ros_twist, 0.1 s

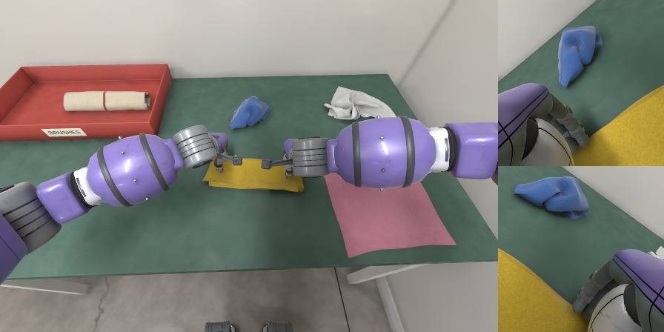R 485 -112 23, 0 -1 -100, 100 -9 0, 30, tips 15 24 125, 21 69 126, 4 69 125, -13 70 122. L 505 79 23, 0 0 -100, -100 10 0, 30, tips 15 -24 124, 21 -69 126, 4 -69 125, -13 -70 122. Base. Head 0 56. Camera 138 0 547, 56 0 -83, 0 -100 0

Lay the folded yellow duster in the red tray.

right_twist: {linear: {x: 0.001, y: 0.001, z: -0.004}, angular: {x: 0.00, y: 0.00, z: 0.00}}
right_gripper: {position: 0.030}
right_thumb: {thumb_x: 0.000, thumb_y: 0.000, thumb_z: 0.000}
right_index: {index_x: 0.000, index_y: 0.000, index_z: 0.000}
right_middle: {middle_x: 0.000, middle_y: 0.000, middle_z: 0.000}
right_ring: {ring_x: 0.000, ring_y: 0.000, ring_z: 0.000}
left_twist: {linear: {x: 0.000, y: 0.000, z: 0.000}, angular: {x: 0.00, y: 0.00, z: 0.00}}
left_gripper: {position: 0.031}
left_thumb: {thumb_x: 0.000, thumb_y: 0.000, thumb_z: 0.000}
left_index: {index_x: 0.000, index_y: 0.000, index_z: 0.000}
left_middle: {middle_x: 0.000, middle_y: 0.000, middle_z: 0.000}
left_ring: {ring_x: 0.000, ring_y: 0.000, ring_z: 0.000}
cmd_vel: {linear: {x: 0.000, y: 0.000}, angular: {z: 0.00}}
head: {pan: 0.00, tilt: 0.00}
